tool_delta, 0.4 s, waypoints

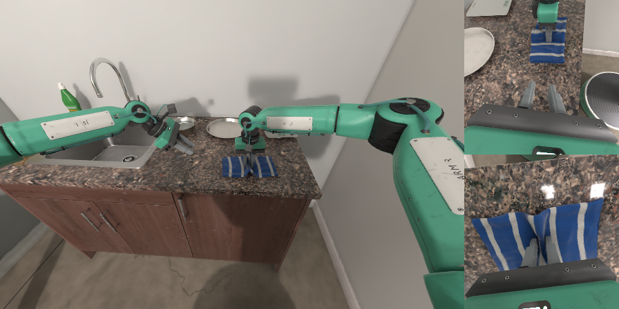R 69 455 529, 1 100 0, -100 1 -4, 17. L -159 363 515, 66 73 16, 2 20 -98, 26. Camera 1381, 0 61 79, 100 0 0

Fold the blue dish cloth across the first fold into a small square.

R500501506501500500489 L500500500
